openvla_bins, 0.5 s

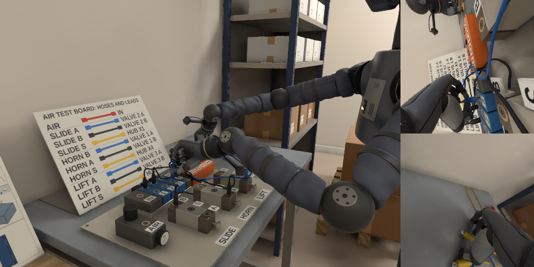R 0 84 1312, 0 97 26, -32 -24 92, 14, tips 17 26 106, 17 67 108, 6 43 74, -10 40 66, -21 39 59. L -90 114 870, -81 59 -2, 24 30 -92, 0, tips 17 -35 106, 19 -55 109, 7 -45 63, -10 -42 56, -22 -42 51. Base. Camera 1251, 0 -97 -25

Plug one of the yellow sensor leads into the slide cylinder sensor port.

127 128 128 128 126 127 18 128 132 128 128 124 128 128 128 128 128 128 128 128 128 128 128 137 129 128 128 128 0 128 128 128 128 128 128 128 128 128 128 128 128 128 128 128 128 128 128
